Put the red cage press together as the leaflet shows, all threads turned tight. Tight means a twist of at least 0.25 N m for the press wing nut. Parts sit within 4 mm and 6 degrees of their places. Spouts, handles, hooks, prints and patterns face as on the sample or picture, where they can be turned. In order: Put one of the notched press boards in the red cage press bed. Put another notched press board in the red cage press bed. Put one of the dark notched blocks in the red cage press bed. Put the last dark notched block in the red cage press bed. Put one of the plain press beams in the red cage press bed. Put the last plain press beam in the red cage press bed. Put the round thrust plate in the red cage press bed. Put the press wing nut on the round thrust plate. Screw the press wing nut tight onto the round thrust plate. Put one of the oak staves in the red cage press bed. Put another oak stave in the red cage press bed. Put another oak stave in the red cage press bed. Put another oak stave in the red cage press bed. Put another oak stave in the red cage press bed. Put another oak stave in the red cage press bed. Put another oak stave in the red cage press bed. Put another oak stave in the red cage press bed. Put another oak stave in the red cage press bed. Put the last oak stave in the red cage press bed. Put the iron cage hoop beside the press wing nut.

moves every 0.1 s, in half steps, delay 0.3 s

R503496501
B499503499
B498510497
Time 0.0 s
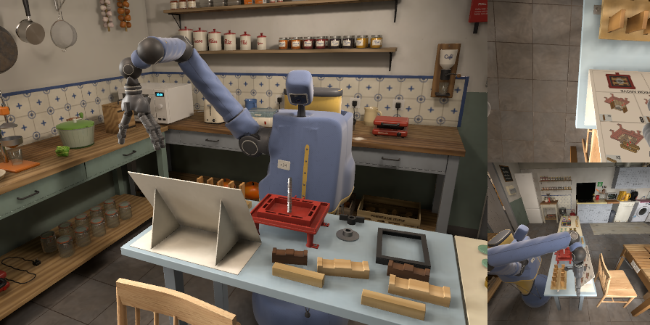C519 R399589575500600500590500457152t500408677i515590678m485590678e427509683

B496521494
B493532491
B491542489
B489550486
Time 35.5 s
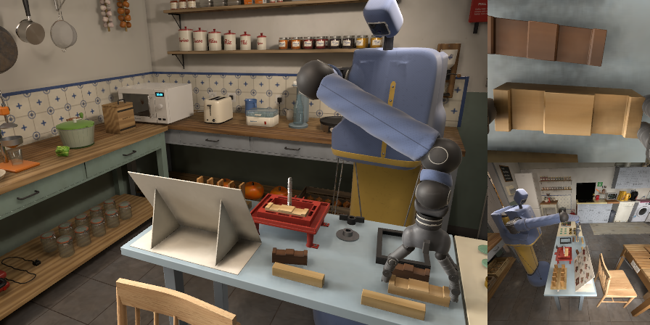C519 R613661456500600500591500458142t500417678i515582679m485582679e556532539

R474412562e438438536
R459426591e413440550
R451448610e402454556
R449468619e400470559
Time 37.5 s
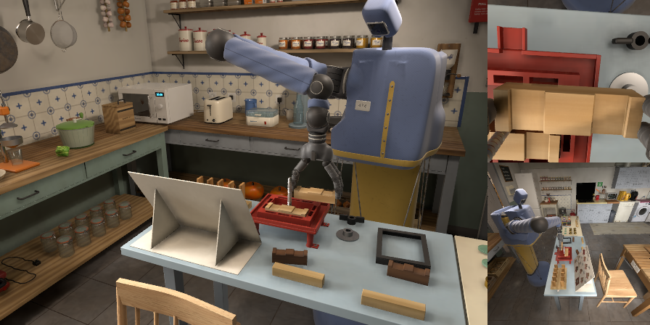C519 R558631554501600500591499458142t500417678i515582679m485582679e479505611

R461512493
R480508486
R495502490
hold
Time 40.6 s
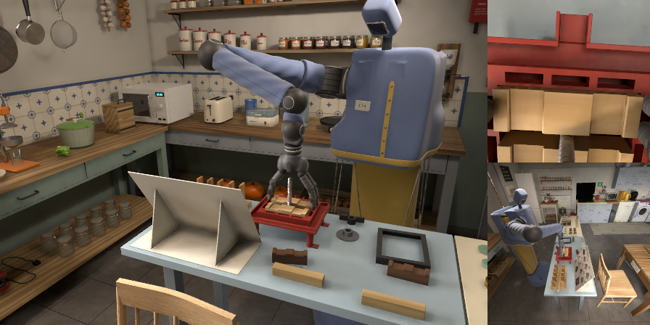C519 R540643557501600501591500458147t500413677i515584679m485582679e470514625

R503498500t500496498i500502499m500512496
R504488501t500499499m500514494
R504476501m500507497
R503470500t500501500m500499500
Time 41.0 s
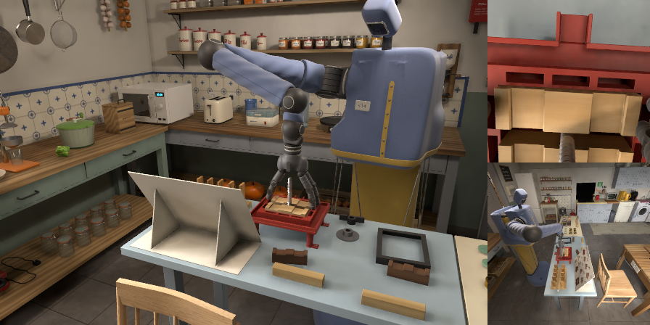C519 R540642557501600501591500458152t500408677i515590679m485582682e470514626

R503474500i500501500
R504484501m500497501
hold
hold
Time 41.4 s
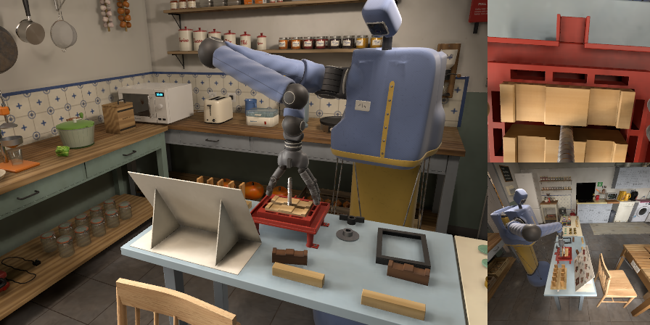C519 R540638557500600501591500458152t500408676i515590678m485593677e470512627

hold
R501486496t500509500i500491500m500491500
R500476487500498500500t500512500i500488500m500487500e503486503
R498474462500496500500t500509500i500492500m500492500e510484485
R494482432500494500500t500506502i500496501m500496501e516490466
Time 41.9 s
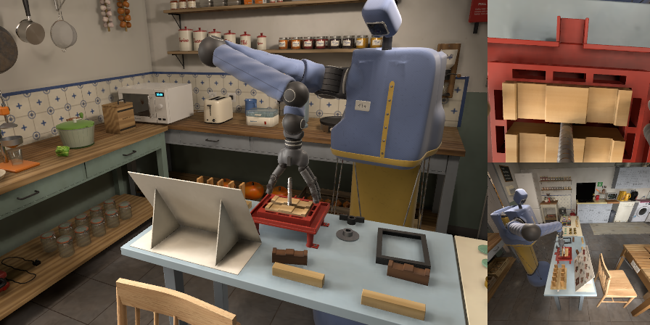C519 R540637557500600501591500458152t500409677i515590678m485590678e470511627

R491494406500490500500t500498500i500498500m500498500e523500446
R487506392500486500500t500500499e526508435
R486514386499484502500t500503500i500498500m500497500e528512430
R486518386497484500500t500517503i500488502m500487502e531518427
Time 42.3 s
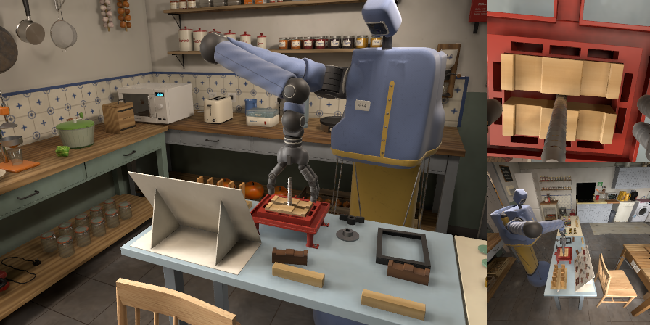C519 R539633547501600501592500462136t500421678i515579679m485579679e473508623

R488522387496486502500t500504500i500498500m500498500e534520426
R487524392496486502500t500495498i500503499m500504499e534522429
R489528404497488503500e533526433
R490530418499490502500t500495499e529526444
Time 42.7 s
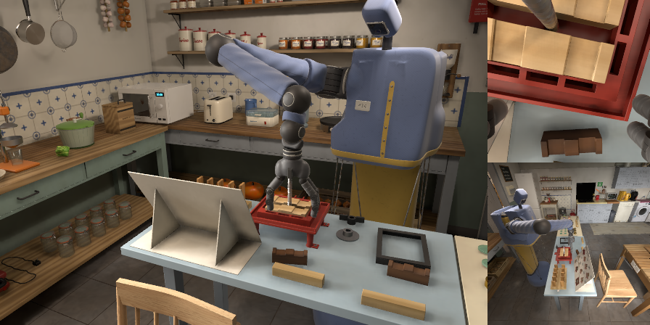C519 R535637523501600502596499472119t500429679i515572680m485571680e479510608

R494534440497492500500
R497534461
R498528480496496502500
R501520493
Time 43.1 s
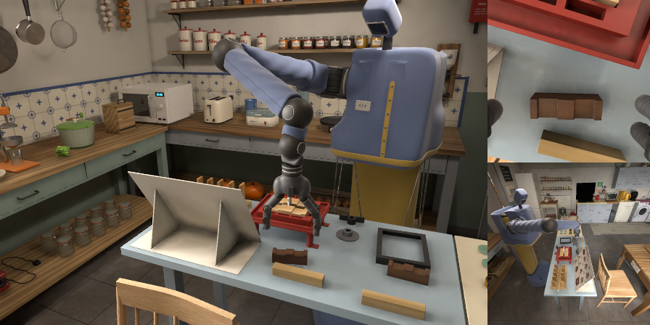C519 R532643503501600501598500480133t500421677i515577678m485577678e487514593

R503508497
hold
R503498500
hold
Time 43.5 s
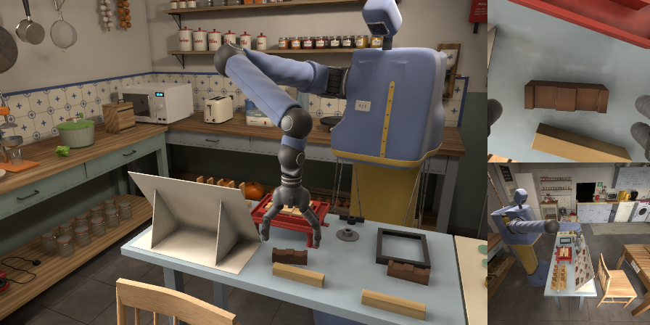C519 R531649499500600500598500483134t500421677i515577678m485577678e489518589

hold
hold
R502496501
hold
hold
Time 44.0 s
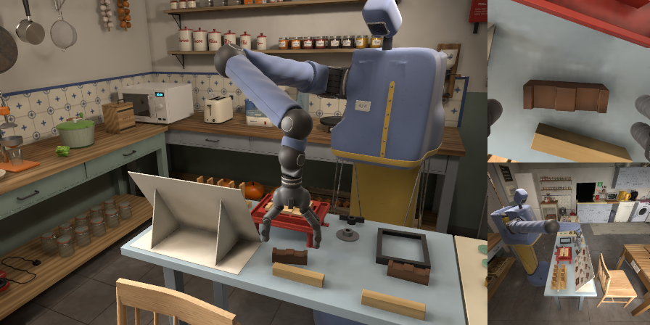C519 R531649499500600500598500483134t500421677i515577678m485577678e489519589

hold
R500512503t500505500i500496500m500496500
R499528502
R499544502t500501500i500501500m500501500
R500548500t500506501i500496501m500496501e502534486
R503542503t500501500i500498500m500498500e503526487
R504526501t500505501i500495501m500495501e502520491
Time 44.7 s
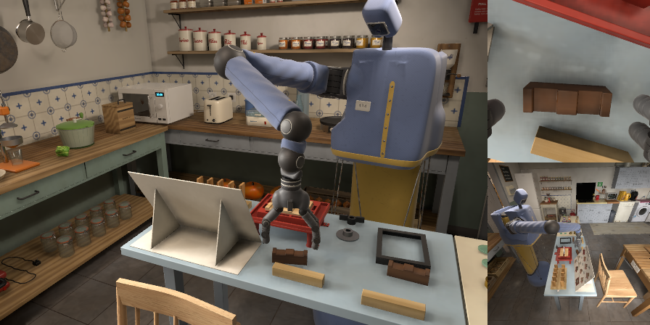C519 R531652500500600500598500483127t500424677i515574678m485574678e488521589

R503512503t500513501i500489501m500489501
R502502501500500500500t500501500i500499500m500499500
Rt500505500i500496500m500495500
Rt500491499i500506499m500506499
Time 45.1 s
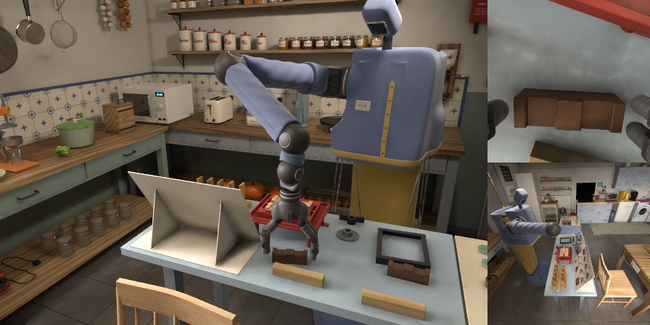C519 R531661499500600500598500483122t500427677i515572679m485572679e489525587

Rt500499499i500500499m500500499
Rt500508499i500492499m500491499
Rt500506499m500490499
Rt500504500i500496500m500496500
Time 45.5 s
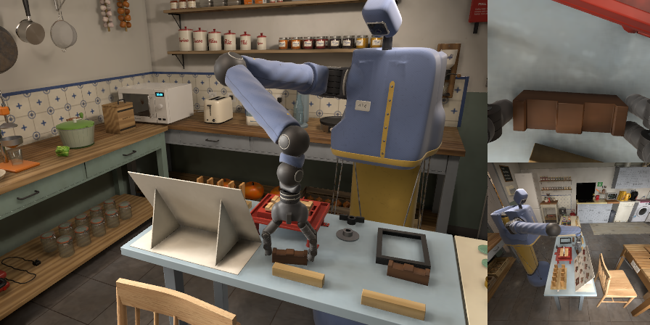C519 R530661500500600500598500483112t500432678i515568679m485567679e488526587

Rt500505500i500498500m500497500
Rt500519501i500488501m500488501
Rt500531499i500478500m500477500
Rt500534497i500474499m500474499
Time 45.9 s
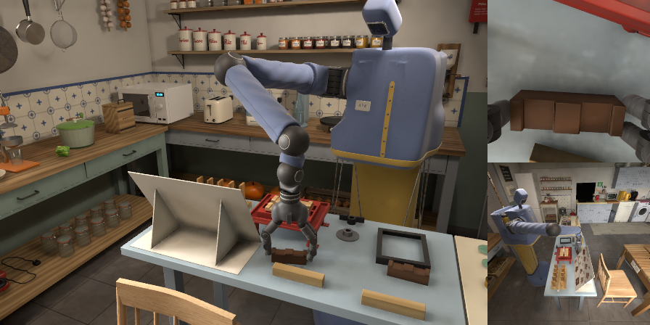C519 R531661500500600500598500483107t500433676i515563678m485563678e488526587

Rt500535496i500472498m500472498
hold
R503494500t500533497i500474499m500473499
R503484500t500531497i500476499m500475499
R504468501500496500500t500528498i500478499m500477499
R503444503500484500500t500526498i500479499m500478499
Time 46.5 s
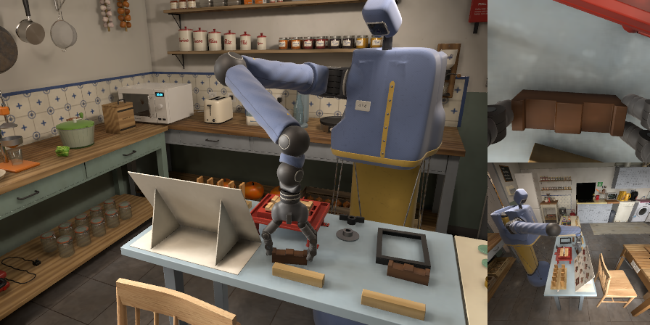C519 R531661500500600500598500483103t500437677i515562678m485562678e488526587

R503424505500472500500t500525499i500480500m500479500
R507404514500458500500t500524499i500481500m500480500e507430519
R512398526502444501500t500523499i500482500m500481500e508416528
R520406548502436501500m500482500e502422538
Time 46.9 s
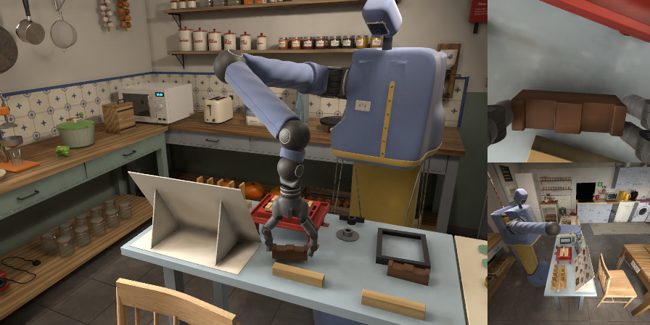C519 R531656500500600500599500487103t500436677i515562678m485562678e488522588

R527428567503436500500t500522499i500483500e492438546
R531454581501436498500e487454549
R531472590501434498500e484464550
R535488595501434498500t500523499e484474547
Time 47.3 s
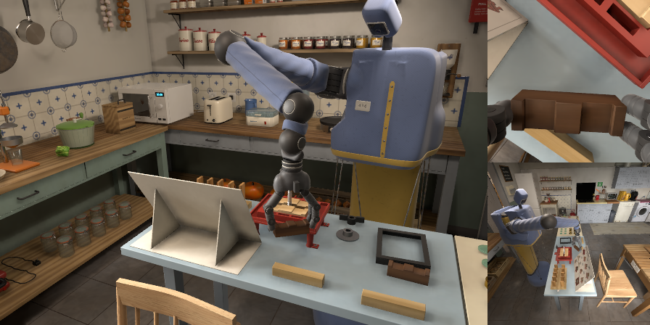C519 R533636505500600500597500525104t500436677i515562678m485562678e489506595

R535496595503438500500e482482543
R534502589503446500500e485490537
R532506580501456498500e484494534
R527508565501466498500
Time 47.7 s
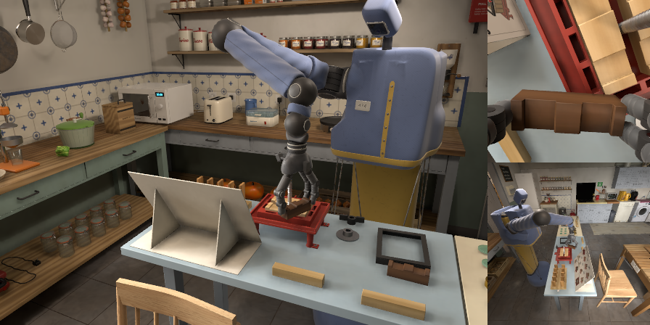C519 R539630523501600500575499566104t500436677i515562678m485562678e486496606

R520510551501476498500
R514512533503484500500
R509510518503490500500
R505504507
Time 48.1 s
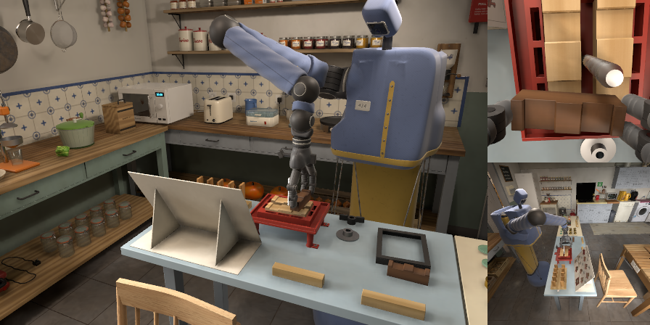C519 R545631540501600500549499587104t500436677i515562678m485562678e483494613

R503500503
hold
hold
R500506503497502500500
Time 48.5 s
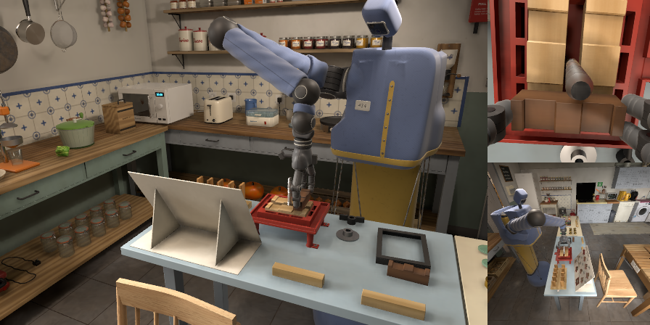C519 R547633545501600502541498591104t500436677i515562678m485562678e482495613

R499514507
R499516507
R502512501
R503506500
hold
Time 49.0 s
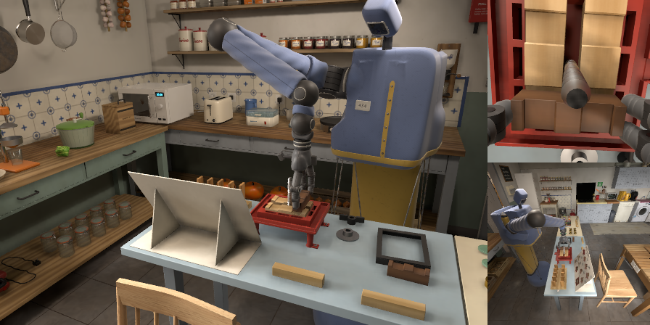C519 R546635546501600501542499591104t500436677i515562678m485562678e481496614

hold
Rt500512500i500491500m500491500
Rt500501500i500500501m500500501
Rt500499500i500501500m500502500
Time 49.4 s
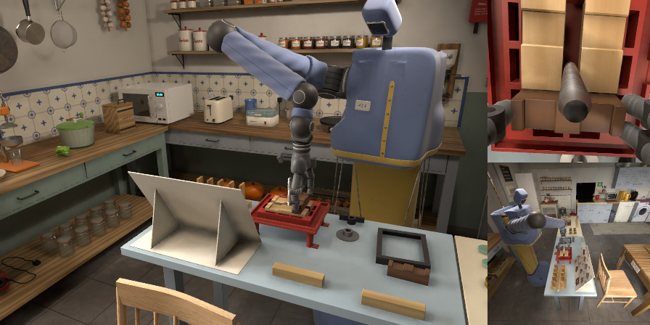C519 R546637546501600501542499591104t500436677i515562678m485562678e481498614

Rt500498500i500502500m500502500
Rt500497500i500503500m500503500
Rt500492500i500508500m500507500
Rt500487500i500513500m500512500
Rt500490500i500510500
hold
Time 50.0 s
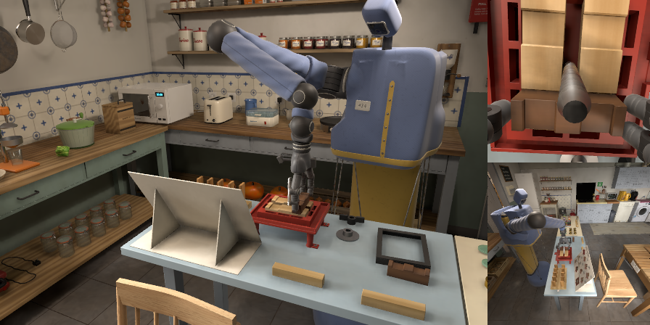C519 R546637546501600501542499591111t500432676i515566678m485566678e481498614

Rt500499500
hold
hold
R503490500
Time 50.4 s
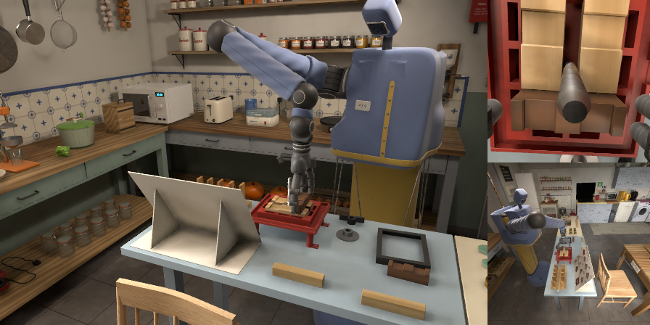C519 R546637546501600501542499591134t500421677i515577679m485577678e481498614

R503478500
R510464495e505478510
R520454486e514472499
R538460467500494500500e525476474
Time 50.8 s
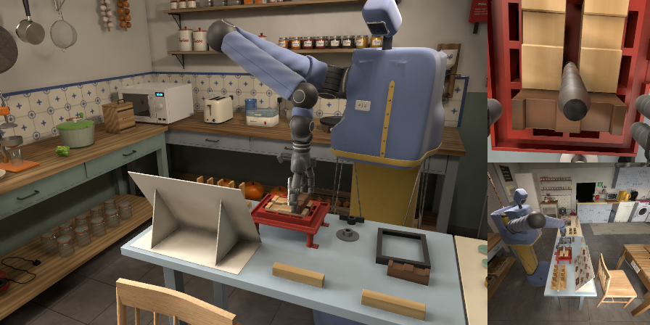C519 R546636546501600501542499591134t500421677i515577679m485577678e481498614

R559480443500484500500e539488439
R575500427500470500500e554498412
R584514419499452502500e563506401
R586518421497440500500e566508404
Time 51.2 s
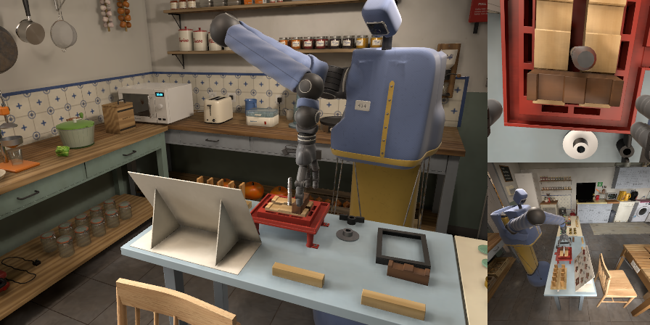C519 R551629541501600500539499592134t500421677i515577679m485577678e484492612

R581520427497436500500e567508412
R574518431497434500500e567508421
R573518433498434499500e568510426
R571516432498434499500e569508430
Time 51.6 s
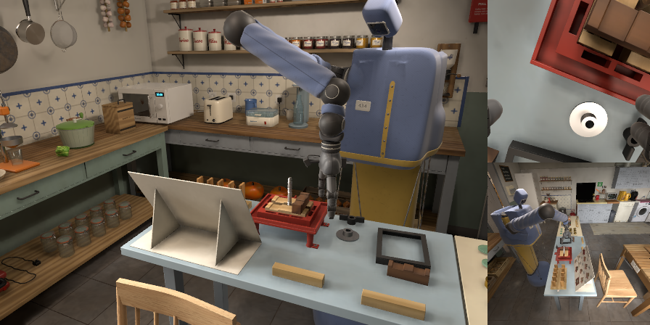C519 R567632524501600501505499600134t500421677i515577679m485577678e498492592

R571518432497436500500e573508433
R574518431497436500500e577510434
R576518428497434500500e584510435
R579520425497436500500e588512436
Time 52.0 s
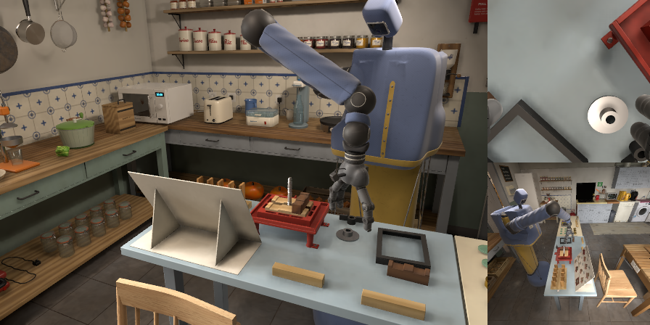C519 R582636509501600501457499590134t500421677i515577679m485577678e514492575

R580522424497442500500e593516437
R579522425497456500500e588522443
R571520432498474499500e580530449
R561522444498488499500
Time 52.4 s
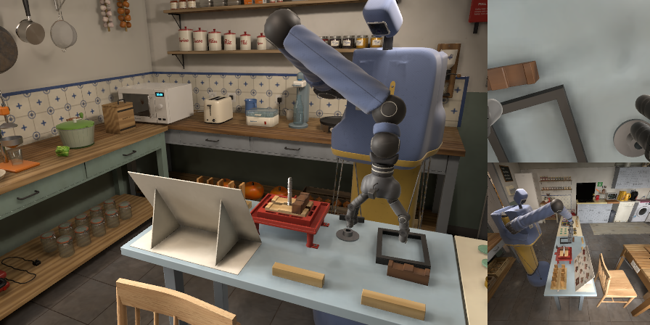C519 R597641493500600501421499561134t500421677i515577679m485577678e532494561

R549520455
R534518469
R520514480
R509510492
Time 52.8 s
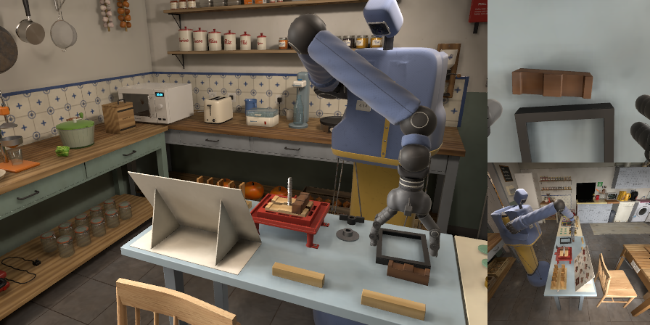C519 R611646480500600501411500546134t500421677i515577679m485577678e550498551

hold
hold
R502498501
hold
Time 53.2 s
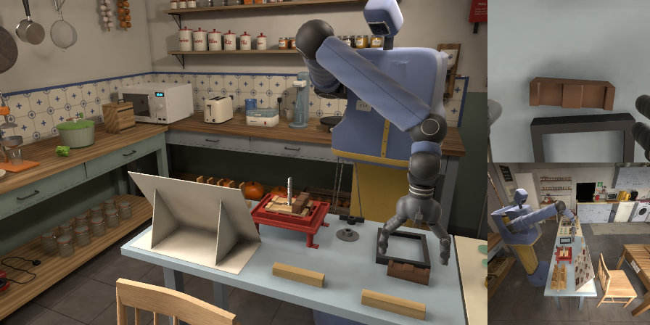C519 R615649476500600500412500547134t500421677i515577679m485577678e555503547

R502498501
hold
R500498503
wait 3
R496512499t500505500i500496500m500496500e487528494
R493528496e475554489
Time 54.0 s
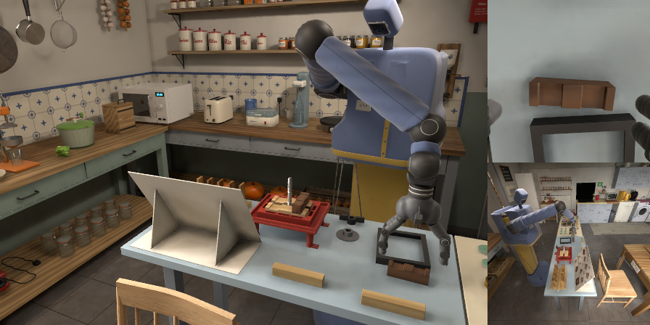C519 R615649476500600500412500547134t500421677i515577679m485577678e555503547

R493544496t500504500e480560486
R496548499t500502501
R502540501t500509502i500494501m500493501
R503526503t500501500i500499500m500498500
